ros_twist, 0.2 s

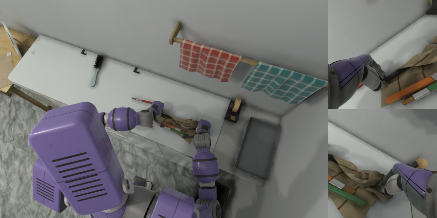R 475 -160 811, 0 14 -99, 100 -1 0, 0, tips 15 47 124, 22 52 126, 4 45 123, -13 46 121. L 482 79 826, 0 0 -100, -100 -4 -1, 5, tips 15 -34 125, 21 -55 126, 4 -55 126, -13 -48 122. Base. Camera 144 -190 1965, 30 21 -93, 39 -92 -8

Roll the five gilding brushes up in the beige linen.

right_twist: {linear: {x: 0.000, y: 0.000, z: 0.000}, angular: {x: 0.00, y: 0.00, z: 0.00}}
right_gripper: {position: 0.000}
right_thumb: {thumb_x: 0.000, thumb_y: 0.000, thumb_z: 0.000}
right_index: {index_x: 0.000, index_y: 0.000, index_z: 0.000}
right_middle: {middle_x: 0.000, middle_y: 0.000, middle_z: 0.000}
right_ring: {ring_x: 0.000, ring_y: 0.000, ring_z: 0.000}
left_twist: {linear: {x: -0.001, y: -0.001, z: 0.001}, angular: {x: 0.00, y: 0.00, z: 0.00}}
left_gripper: {position: 0.000}
left_thumb: {thumb_x: 0.000, thumb_y: 0.000, thumb_z: 0.000}
left_index: {index_x: 0.000, index_y: 0.000, index_z: 0.000}
left_middle: {middle_x: 0.000, middle_y: 0.000, middle_z: 0.000}
left_ring: {ring_x: 0.000, ring_y: 0.000, ring_z: 0.000}
cmd_vel: {linear: {x: 0.000, y: 0.000}, angular: {z: 0.00}}
